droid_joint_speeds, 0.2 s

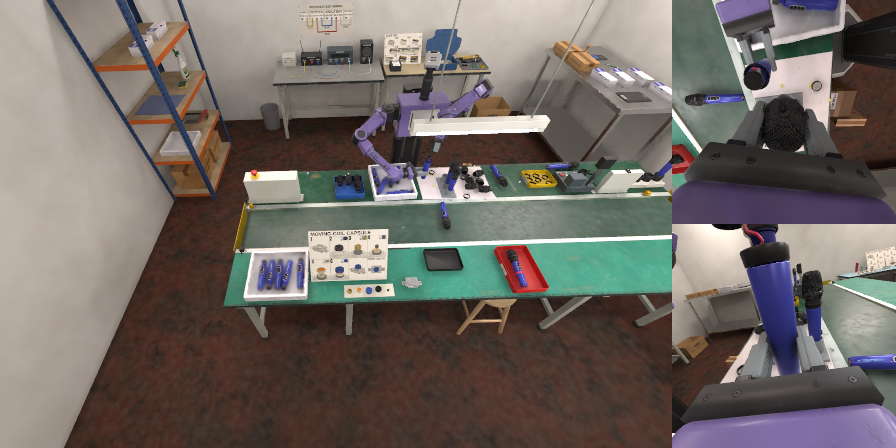R joints 78 53 71 100 28 -55 68, 460 -40 170, -4 100 -1, 100 4 0, 36. L joints 145 11 56 95 -7 -91 154, 426 5 336, -3 1 -100, -93 37 3, 52. Torso joints 723. Base. Camera 1939 -712 1481, -63 3 -77, 7 100 -2

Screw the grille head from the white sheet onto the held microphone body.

[0.01, 0.00, 0.00, 0.01, 0.00, 0.01, 0.00, 0.73, 0.11, -0.37, -0.42, -0.39, 0.42, 0.08, 0.23, 0.55, -0.001, 0.000, 0.000, 0.00]
